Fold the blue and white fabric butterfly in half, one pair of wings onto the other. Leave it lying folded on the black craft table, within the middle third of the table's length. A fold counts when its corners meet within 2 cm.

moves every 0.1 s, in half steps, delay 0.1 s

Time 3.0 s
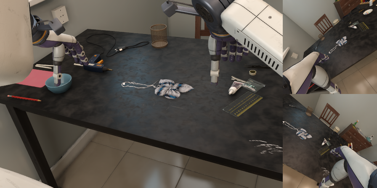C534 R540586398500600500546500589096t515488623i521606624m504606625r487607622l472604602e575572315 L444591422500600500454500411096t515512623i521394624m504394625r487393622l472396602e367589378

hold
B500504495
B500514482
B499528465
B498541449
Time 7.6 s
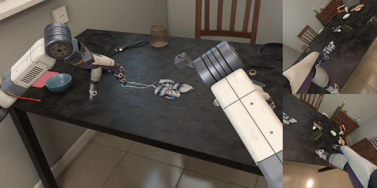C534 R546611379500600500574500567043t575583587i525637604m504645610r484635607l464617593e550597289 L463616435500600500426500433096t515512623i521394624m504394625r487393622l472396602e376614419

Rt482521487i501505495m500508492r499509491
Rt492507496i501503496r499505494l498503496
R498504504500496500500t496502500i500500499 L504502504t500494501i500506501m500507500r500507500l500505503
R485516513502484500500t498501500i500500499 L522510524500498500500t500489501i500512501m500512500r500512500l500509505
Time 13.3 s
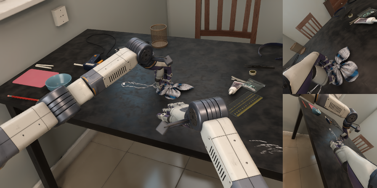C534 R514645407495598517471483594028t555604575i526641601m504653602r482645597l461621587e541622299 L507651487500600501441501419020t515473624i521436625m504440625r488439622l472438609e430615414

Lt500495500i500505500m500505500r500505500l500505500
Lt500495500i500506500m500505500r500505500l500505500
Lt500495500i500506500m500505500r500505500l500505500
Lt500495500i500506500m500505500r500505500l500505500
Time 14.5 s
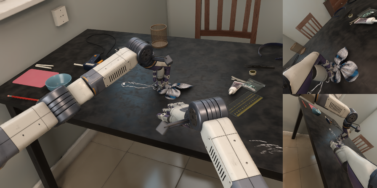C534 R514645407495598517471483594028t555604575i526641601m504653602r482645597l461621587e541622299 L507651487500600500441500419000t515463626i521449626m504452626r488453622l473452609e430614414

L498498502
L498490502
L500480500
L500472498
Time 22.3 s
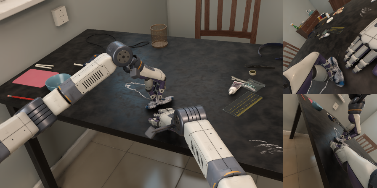C534 R507661420495598517471482594028t555604575i526641601m504653602r482645597l461621587e535615310 L500648462500600500405500470000t515462625i521449626m503452626r488453622l473452609e409625418

R509500473
hold
hold
hold
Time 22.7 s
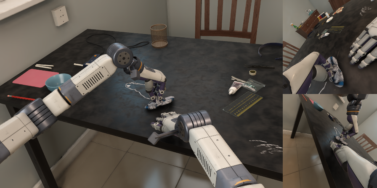C534 R508661417495598517471482594028t555604575i526641601m504653602r482645597l461621587e537616306 L500649461500600500405500470000t515462625i521449626m503452626r488453622l473452609e409626418

hold
Ll499499500
Lt501493497i500501499m501497499r499493501l498494501
Lt500508500i500486502m500485501r499479502l497481501
Lt500519500i500476500m500475501r499471501l500474500
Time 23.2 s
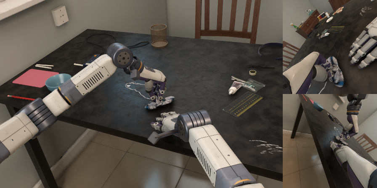C534 R508661417495598517471483594028t555604575i526641601m504653602r482645597l461621587e537616307 L500649461500600500405500470001t515462624i521446626m504447625r487445623l471444610e409626418

Lt500522500m500479500r500482499
Lt500514499i500487498m501487499r501493498
Lm501494499r501496499l501495499
hold
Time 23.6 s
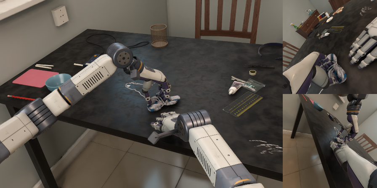C534 R508661417495598517471483594028t555604575i526641601m504653602r482645597l461621587e537615307 L500649461500600500405500470043t515482624i521425625m504425625r487426622l472423610e409626418

hold
hold
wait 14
L500494500
L500490500
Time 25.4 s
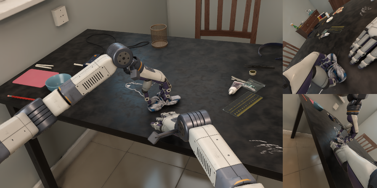C534 R508661417495598517471483594028t555604575i526641601m504653602r482645597l461621587e537616307 L500649461500600500405500470044t515483624i521424625m504424625r487423622l472422609e409625418

L500486500
L500486500
L500484500
L500484500
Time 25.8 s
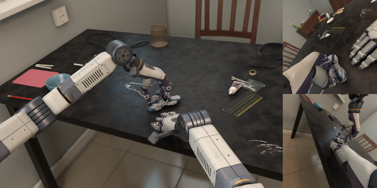C534 R508661417495598517471483594028t555604575i526641601m504653602r482645597l461621587e537616307 L500646462501600500405500470044t515483624i521424625m504424625r487423622l472422609e409625418

L500484500
L500484500
hold
L500496500
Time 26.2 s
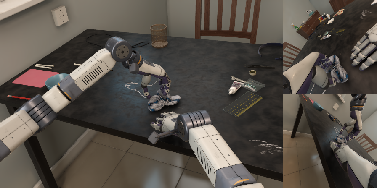C534 R508661417495598517471483594028t555604575i526641601m504653602r482645597l461621587e537615307 L500643462501600500405500470044t515483624i521424625m504424625r487423622l472422609e410623418

hold
hold
hold
hold
R514498503500508500500 L500500500502488496500
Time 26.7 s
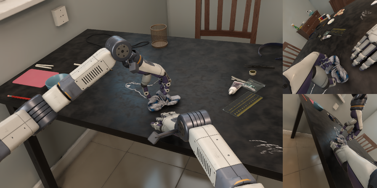C534 R508661417495598517471483594028t555604575i526641601m504653602r482645597l461621587e537616307 L500643461500600500405500470044t515483624i521424625m504424625r487423622l472422609e410623418

R529496509500516500500 L502498502503474492500
R543494516500522500500 L504496500505464490500
R546496520500524500500e495486512 L508496499505464490500
R548498529500526500500e488486519 L508500497505464490500
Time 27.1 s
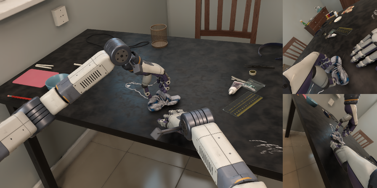C534 R515660419497599517483483597028t555604575i526641601m504653602r482645597l461621587e537614307 L501642462505600503413506452044t515483624i521424625m504424625r487423622l472422609e407625418

R549500535500526498500e481488526 L506502499505464490500
R538502540500522498500e475492530 L504512498505470492500
R530502541500516498500 L502520500505478494500
R519504538500510500500 L500526500502488498500
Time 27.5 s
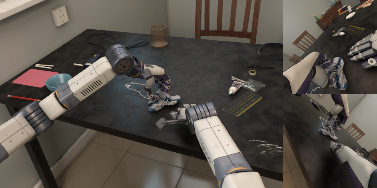C534 R523661427500599517498483599028t555604575i526641601m504653602r482645597l461621587e532612313 L502644462510599508425513435044t515483624i521424625m504424625r487423622l472422609e405629417

R511504533 L500528500
R504506526 L500526500
R498504520 L500524500500500500500
L500514500
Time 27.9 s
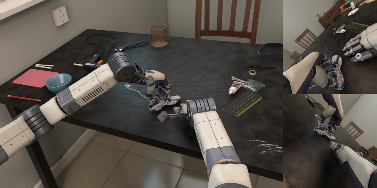C534 R525661432500599517500483599028t555604575i526641601m504653602r482645597l461621587e528613318 L502649462510599509427513433044t515483624i521424625m504424625r487423622l472422609e405630417

L500506500
hold
Lt500500501
hold
hold
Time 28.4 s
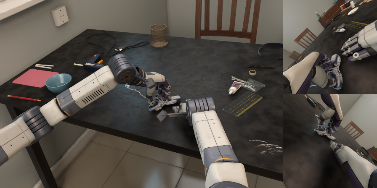C534 R524661433500599517500483599028t555604575i526641601m504653602r482645597l461621587e526613319 L502650462510599509427513433044t515483625i521424625m504424625r487423622l472422609e405631416

hold
R500498502
hold
hold
hold
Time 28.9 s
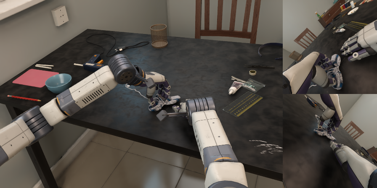C534 R524661433500599517500483599028t555604575i526641601m504653602r482645597l461621587e526613319 L502650462510599509427513433044t515483625i521424625m504424625r487423622l472422609e405631416

R495492506 L502500500500504500500t500506499i500494500m500495500r500494500l500494500
R491486509 L504500500500510500500t500509499i500493500m500493500r500493500l501495500
R489486513 L506500501500512500500t500509499l501496500
R491494513 L506500501500512500500t500506500l500497500
R495500514 L506500501500512502500t500504500
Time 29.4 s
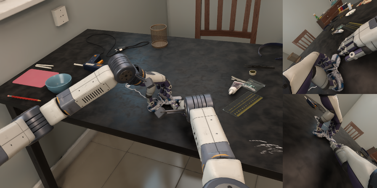C534 R523659435500599517500483599028t555604575i526641601m504653602r482645597l461621587e524612321 L503650462510599508423513438058t515491624i521418625m504417625r487417622l473416609e405631416

R497500514 L506500501500514502500t500502500
R495502514 L506500499498514502500
R495500514 L506500499498512500500t500499500
R495500512 L506500499500512500500
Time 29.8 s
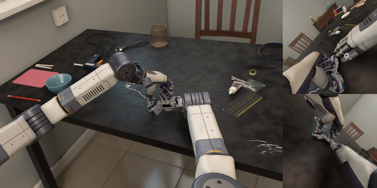C534 R522659437500599517500483599028t555604575i526641601m504653602r482645597l461621587e520612324 L504650462510599506417511445061t515493624i521417625m504417625r487416622l472414609e406630417

R495500512 L504502498500512500500t500498500
R495500512 L502502496500514502500t500497500
R493500511 L502500496500512500500
L500500498500508500500
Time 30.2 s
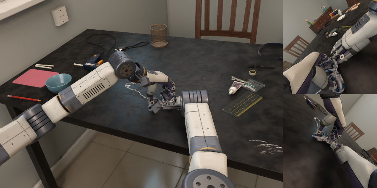C534 R521659439500599517500483599028t555604575i526641601m504653602r482645597l461621587e517611326 L505650461510599506413511451059t515491624i521417625m504417625r487416622l472414609e407630417

R498500504 L500500500t500499501
Ri500503496
hold
hold
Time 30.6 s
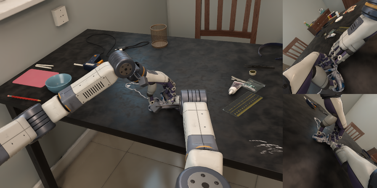C534 R520659440500599517500483599028t555604575i526641601m504653602r482645597l461621587e515611327 L505650461510599505412511454058t515490625i521417625m504417625r487416622l472414609e407630417

L498498500503500494500e484500500
L498496498507500487500t500500499
L494496497510500483500
L494496497510500481500
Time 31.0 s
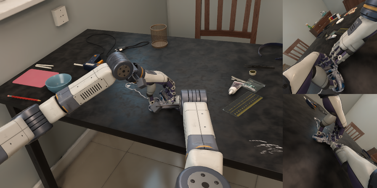C534 R520659440500599517500483599028t555604575i526641600m504653602r482645597l461621587e515611327 L504649461516598509413519455058t515489624i521417625m504417625r487416622l472414609e403631417

L496496498508500481500
L496496498508500483500
L496496498507500485500
L494496499507500487500
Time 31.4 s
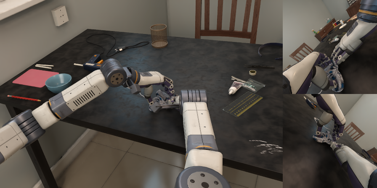C534 R520659440500599517500483599028t555604575i526641600m504653602r482645597l461621587e515611327 L504648461528595515416532456058t515490624i521417625m504417625r487416622l472414609e396634415

L496498500505500490500t500500501
hold
hold
hold
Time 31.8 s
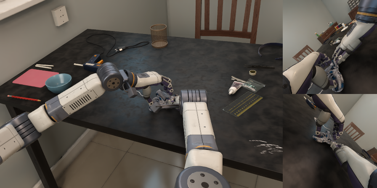C534 R520659440500599517500483599028t555604575i526641600m504653602r482645597l461621587e515611327 L504648461532593517417536457058t515490625i521417625m504417625r487416622l472414609e394635415

Lt500500499
hold
R507498489500498500500
R519496470498496500500
R525492448494492499500
R519486431492488499500
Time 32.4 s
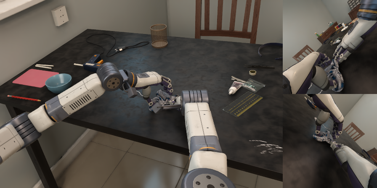C534 R522659438500599517498483599028t555604575i526641600m504653602r482645597l461621587e519611324 L504648461532593517417536457058t515489624i521417625m504417625r487416622l472414609e394635415

R497478429490484499500e567486446
R474474437490480501500e550480461 Lt500501501
R453476461490478501500
R441480484492480499500
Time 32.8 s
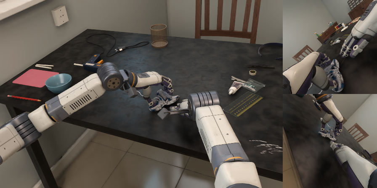C534 R521654424499599510487490599028t555604575i526641600m504653602r482645597l461621587e533609313 L504648460532593517417536457058t515490624i521417625m504417625r487416622l472414609e394635415

R450488501494486499500
hold
Lt500500499
R500500500
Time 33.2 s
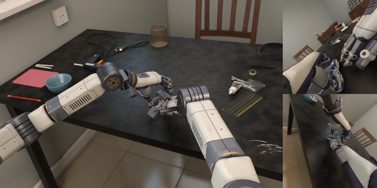C534 R513652423499600507479493597028t555604575i526641600m504653602r482645597l461621587e531608315 L504648461532593517417536457058t515490625i521417625m504417625r487416622l472414609e394635415

hold
L500500500
hold
hold
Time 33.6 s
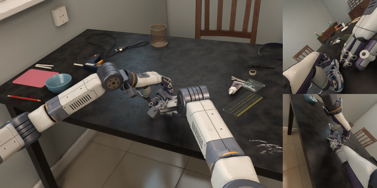C534 R513652423499600507479493597028t555604575i526641600m504653602r482645597l461621587e531608315 L504648461532593517417536457058t515490624i521417625m504417625r487416622l472414609e394635415

L502494500497500506500
L506488503493500515500
L508478503490502521500
L508474501488504523500
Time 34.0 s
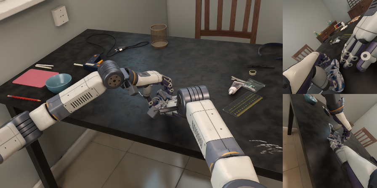C534 R513652423499600507479493597028t555604575i526641600m504653602r482645597l461621587e531608315 L504647461528595515416531456058t515490624i521417625m504417625r487416622l472414609e397634416

L504478500490504517500
L502488500
hold
hold
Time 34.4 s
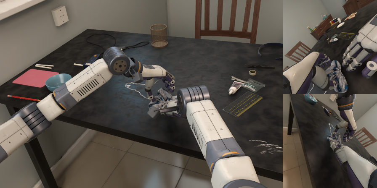C534 R513652423499600507479493597028t555604575i526641600m504653602r482645597l461621587e531608315 L504643461517598508412519457058t515490624i521417625m504417625r487416622l472414609e403628417

hold
L497494510497508508500t500495500i500504500m500504500r500503500l500504500
L494488522494518518500t500487500i500512500m500512500r500512500l500512500
L491486529492528521500i500512500m500512500l500512500
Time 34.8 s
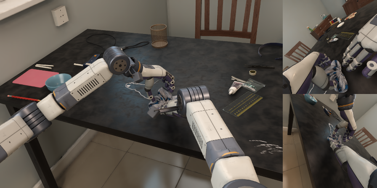C534 R513652423499600507479493597028t555604575i526641600m504653602r482645597l461621587e531608315 L504643461516599507411517458056t515489624i521418625m504418625r487417622l472415609e404628418

L489490531492530521500t500489500i500511500m500511500r500512499l500511500
L487494531495530516500t500499500i500501500m500500499r500506499l500505500
L487498527497528512500t500495499i500503499m500501499l500503500
L493502515499520506500t500498500i500502500m500502500r500501500
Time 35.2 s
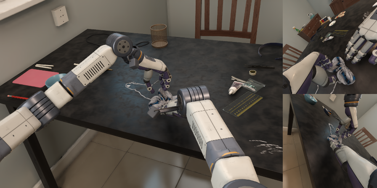C534 R513652423499600507479493597028t555604575i526641600m504653602r482645597l461621587e531608315 L501641467502600500403502478032t515477624i521430625m504429625r487432621l472430609e415618419

L497500506
L500500500t500499500i500500501m500499500
Lt500500501i500501500m500501500
Lt500498500i500502500
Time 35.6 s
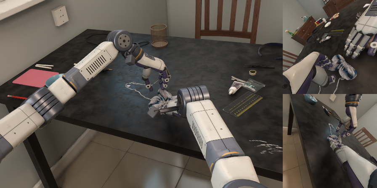C534 R513652423499600507479493597028t555604575i526641600m504653602r482645597l461621587e531608315 L501641469500600500401500484027t515474624i521433625m504431625r487432621l472430609e416617419

Lt500500501i500501500
hold
R503500506500502500500 L500500498500492500500t500505500i500495500m500496500r500496500l500496500
R510500517502506500500 L499500494500478498500
R514502525504508500500 L499500488502466498500
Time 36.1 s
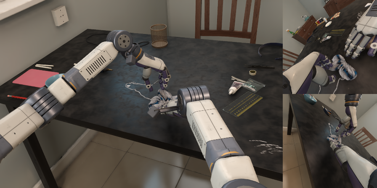C534 R514652424499600507480493598028t555604575i526641600m504653602r482645597l461621587e530608316 L501641468501600500402501478032t515477624i521430625m504429625r487429621l472427609e415618419

R515502530504510500500 L499500488502460496500
R515502530504510500500 L499500488502458496500
R517502530504510500500 L499502488500460498500
R515504530506510501500 L499500488500460498500e482506500
